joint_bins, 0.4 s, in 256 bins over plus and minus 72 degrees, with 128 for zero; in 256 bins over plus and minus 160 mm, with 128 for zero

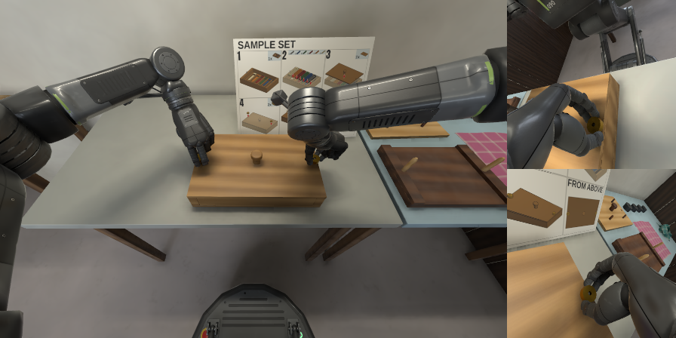R joints 124 28 -118 112 78 -94 137, 497 -171 75, 1 1 -100, 55 -84 0, 20, tips 13 29 124, 23 64 125, 6 64 125, -10 42 56, -22 42 51. L joints 102 32 -94 72 129 -99 -105, 498 155 76, 0 -1 -100, 84 53 0, 21, tips 15 -28 124, 24 -64 125, 6 -63 125, -11 -43 56, -22 -41 51. Torso joints 178. Base. Head 0 43. Camera 161 0 471, 60 0 -80, 0 -100 0

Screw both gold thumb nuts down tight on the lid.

127 113 122 95 169 116 173 14 128 128 128 128 128 128 128 128 128 128 128 128 128 128 128 141 110 104 123 122 110 63 15 128 125 127 128 129 128 128 128 128 128 128 128 128 128 128 127 128 128 128 128 128
